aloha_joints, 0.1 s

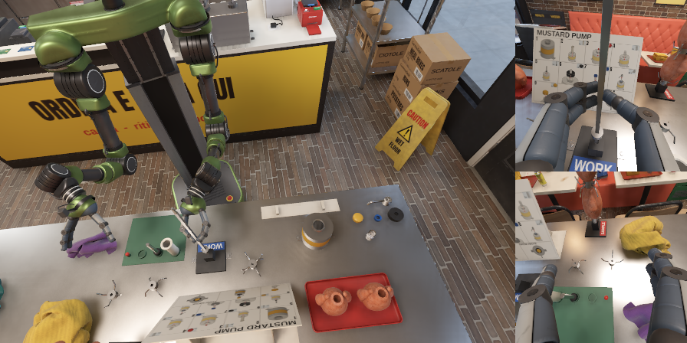R joints 27 11 132 50 -96 85, 576 -356 1063, 76 -20 -62, -25 -97 0, 126, tips 0 -75 146, 12 74 147, -12 74 147. L joints -19 10 105 47 -47 54, 692 -31 1014, 96 -19 -19, -20 -98 -3, 1, tips 0 9 144, 12 -10 146, -12 -10 146. Torso joints 569. Base. Camera 1073 107 1830, -55 15 -82, 38 92 -8
[-0.328, 0.183, 1.826, 0.827, -0.825, 0.934, 0.01, 0.000, 0.009, 0.144, 0.012, -0.010, 0.146, -0.012, -0.010, 0.146, 0.477, 0.191, 2.308, 0.869, -1.679, 1.490, 1.00, 0.000, -0.075, 0.146, 0.012, 0.074, 0.147, -0.012, 0.074, 0.147, 0.569, 0.000, 0.000, 0.000]

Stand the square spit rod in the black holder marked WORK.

[-0.329, 0.179, 1.822, 0.831, -0.820, 0.928, 0.00, 0.000, -0.016, 0.130, 0.012, 0.016, 0.131, -0.012, 0.016, 0.131, 0.477, 0.191, 2.308, 0.869, -1.679, 1.490, 1.00, 0.000, -0.075, 0.146, 0.012, 0.074, 0.147, -0.012, 0.074, 0.147, 0.570, 0.000, 0.000, 0.000]
